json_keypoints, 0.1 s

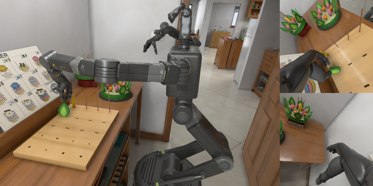R 283 -412 273, 0 0 -100, 93 -37 0, 96, tips 15 -12 123, 21 106 124, 4 106 125, -13 107 122, -28 104 102. L 591 312 117, -2 28 -96, -6 96 28, 20, tips 15 -30 125, 24 -65 126, 7 -64 125, -10 -40 66, -22 -39 59. Base. Camera 25 1026 536, 20 -89 -40, -97 -24 5
{"right": {"points": [283.0, -412.5, 392.9, 229.5, -391.2, 272.7, 337.5, -433.6, 273.1], "thumb": [15.0, -12.1, 123.1], "index": [21.1, 105.7, 124.2], "middle": [4.0, 106.3, 125.3], "ring": [-12.5, 106.7, 121.6], "little": [-28.1, 104.4, 102.2]}, "left": {"points": [593.2, 278.3, 232.7, 590.0, 330.8, 123.0, 592.5, 292.9, 111.9], "thumb": [14.7, -29.7, 124.6], "index": [23.8, -64.6, 125.7], "middle": [6.6, -64.0, 125.2], "ring": [-10.0, -40.1, 65.7], "little": [-21.6, -39.3, 59.4]}, "base": [0.0, 0.0, 0.000]}

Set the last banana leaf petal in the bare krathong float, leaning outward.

{"right": {"points": [282.6, -412.6, 392.9, 229.3, -391.4, 272.6, 337.3, -433.8, 273.2]}, "left": {"points": [593.2, 284.4, 207.6, 590.0, 336.9, 97.9, 592.5, 299.1, 86.8], "thumb": [14.8, -29.5, 124.6], "index": [23.7, -64.6, 125.7], "middle": [6.5, -63.8, 125.2], "ring": [-10.0, -40.1, 65.8], "little": [-21.4, -39.7, 59.2]}, "base": [0.1, -0.1, 0.000]}
